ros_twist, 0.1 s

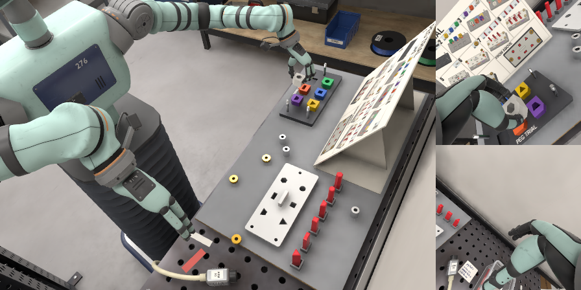R 525 -110 367, 0 0 -100, 100 0 0, 81, tips 13 -10 103, 18 89 104, 3 89 105. L 378 536 113, -7 -9 -99, -99 -10 8, 29, tips 13 -19 104, 18 -60 105, 3 -60 105. Base. Camera 823 -190 866, -51 38 -78, 75 64 -18

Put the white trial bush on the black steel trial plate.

right_twist: {linear: {x: 0.000, y: 0.000, z: 0.000}, angular: {x: 0.00, y: 0.00, z: 0.00}}
right_gripper: {position: 0.081}
right_thumb: {thumb_x: 0.000, thumb_y: 0.000, thumb_z: 0.000}
right_index: {index_x: 0.000, index_y: 0.000, index_z: 0.000}
right_middle: {middle_x: 0.000, middle_y: 0.000, middle_z: 0.000}
left_twist: {linear: {x: -0.006, y: 0.219, z: -0.016}, angular: {x: -0.05, y: 0.03, z: -0.02}}
left_gripper: {position: 0.014}
left_thumb: {thumb_x: 0.000, thumb_y: 0.000, thumb_z: 0.000}
left_index: {index_x: 0.000, index_y: 0.000, index_z: 0.000}
left_middle: {middle_x: 0.000, middle_y: 0.000, middle_z: 0.000}
cmd_vel: {linear: {x: 0.000, y: 0.000}, angular: {z: 0.00}}
